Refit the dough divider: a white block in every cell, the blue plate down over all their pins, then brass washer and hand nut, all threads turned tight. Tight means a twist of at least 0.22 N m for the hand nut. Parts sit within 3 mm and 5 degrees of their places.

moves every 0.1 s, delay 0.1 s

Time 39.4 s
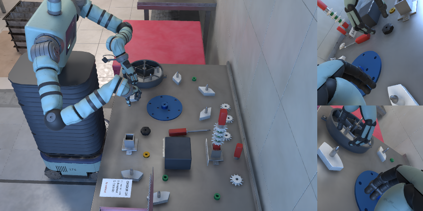C544 R476746507500600503561498579037t512515605i517564605m503564606e400725460 L469750549500600501427500568036t513485605i518437605m504436605e457725637

R500502455499518500500e480498496
R500502455499519500500e483499497
R500502456499519500500e486499498
R500503455499519500500e489499498
R501503455499519500500e491499499 L500498500
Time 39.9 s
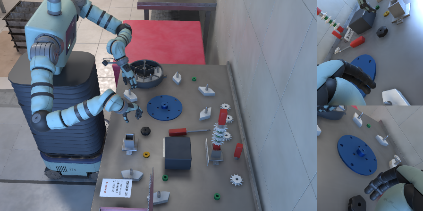C544 R477748481500600502585499553037t512515605i517564605m503564606e389724458 L468753547500600500430500571036t513485605i518437605m504436605e456726636

R501503455499518500500e494500500
R500502455499518500500e497500500 L499498501
R500502455499519500500
R501502455499519500500
R501503455499519500500
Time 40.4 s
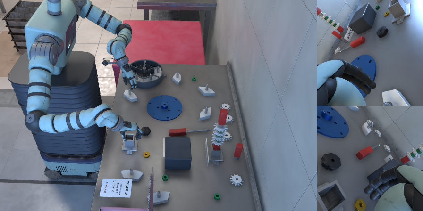C544 R478750455501600501598499520037t512515605i517564605m503564606e384723457 L469753547500600500429500571036t513485605i518437605m504436605e456726636

R500502456499519500500
R500502457499518500500
R501502461499517501500e512500501
R501501471499513501500
R501501481499508500500
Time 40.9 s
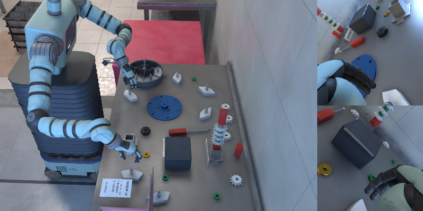C544 R478752430500600501599500485037t512515605i517564605m503564606e387721456 L469753546500600500429500571036t513485605i518437605m504436605e456726636

R500499491499504500500
hold
hold
hold
hold
